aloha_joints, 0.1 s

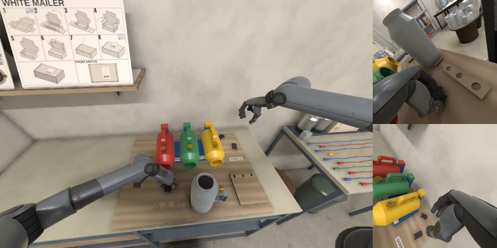R joints 62 97 -65 111 96 -44 7, 591 -345 335, 0 1 -100, 91 42 0, 32, tips 17 23 124, 26 71 124, 6 71 125, -13 40 67. L joints 31 47 -60 104 81 -55 -57, 426 65 28, 0 0 -100, 22 98 0, 24, tips 16 -26 123, 25 -67 124, 6 -67 124, -13 -40 60. Torso joints 781. Base. Head -5 41. Camera 134 -7 724, 75 -6 -66, -9 -100 0
[0.541, 0.813, -1.050, 1.818, 1.410, -0.969, -0.989, 0.25, 0.016, -0.026, 0.123, 0.025, -0.067, 0.124, 0.006, -0.067, 0.124, -0.013, -0.040, 0.060, 1.088, 1.686, -1.131, 1.945, 1.671, -0.773, 0.119, 0.33, 0.017, 0.023, 0.124, 0.026, 0.071, 0.124, 0.006, 0.071, 0.125, -0.013, 0.040, 0.067, 0.781, 0.000, 0.000, 0.000, -0.086, 0.721]

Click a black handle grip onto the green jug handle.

[0.544, 0.825, -1.042, 1.840, 1.413, -0.978, -0.975, 0.10, 0.018, -0.040, 0.120, 0.025, -0.061, 0.123, 0.006, -0.060, 0.122, -0.013, -0.041, 0.058, 1.088, 1.686, -1.131, 1.946, 1.671, -0.773, 0.119, 0.33, 0.018, 0.022, 0.123, 0.026, 0.071, 0.124, 0.006, 0.071, 0.125, -0.013, 0.040, 0.067, 0.781, 0.000, 0.000, 0.000, -0.085, 0.721]
